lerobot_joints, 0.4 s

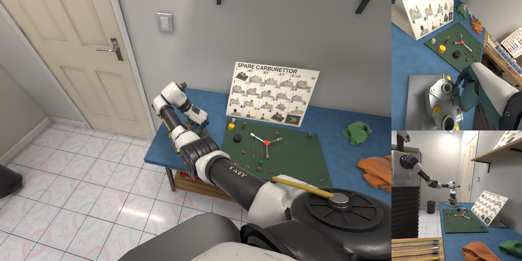R joints 50 -5 41 -33 -113 123, 541 -282 99, 0 0 -100, -59 -81 0, 0, tips 17 36 105, 19 57 108, 6 43 70, -9 40 62, -21 39 56. Torso joints 395. Base. Head -26 49. Camera 70 -37 694, 58 -28 -76, -43 -90 0
{"j1.pos": 49.7, "j2.pos": -4.7, "j3.pos": 41.3, "j4.pos": -33.1, "j5.pos": -112.7, "j6.pos": 123.5, "grip.pos": 0, "thumb_x.pos": 17.1, "thumb_y.pos": 35.5, "thumb_z.pos": 105.4, "index_x.pos": 18.9, "index_y.pos": 56.6, "index_z.pos": 107.8, "middle_x.pos": 6.5, "middle_y.pos": 43.4, "middle_z.pos": 69.7, "ring_x.pos": -9.4, "ring_y.pos": 39.8, "ring_z.pos": 61.8, "little_x.pos": -21.3, "little_y.pos": 39.3, "little_z.pos": 56.0, "t1.pos": 395.0, "forward.pos": 0.0, "left.pos": 0.0, "turn_left.pos": 0.0, "pan.pos": -25.7, "tilt.pos": 48.8}

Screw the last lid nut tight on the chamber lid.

{"j1.pos": 32.5, "j2.pos": -6.0, "j3.pos": 70.6, "j4.pos": -41.9, "j5.pos": -95.8, "j6.pos": 77.4, "grip.pos": 2, "thumb_x.pos": 18.1, "thumb_y.pos": 34.3, "thumb_z.pos": 106.3, "index_x.pos": 18.7, "index_y.pos": 56.8, "index_z.pos": 107.7, "middle_x.pos": 6.4, "middle_y.pos": 43.5, "middle_z.pos": 74.5, "ring_x.pos": -10.4, "ring_y.pos": 39.9, "ring_z.pos": 66.3, "little_x.pos": -21.4, "little_y.pos": 39.3, "little_z.pos": 59.4, "t1.pos": 394.9, "forward.pos": 0.0, "left.pos": 0.0, "turn_left.pos": 0.0, "pan.pos": -25.6, "tilt.pos": 48.7}
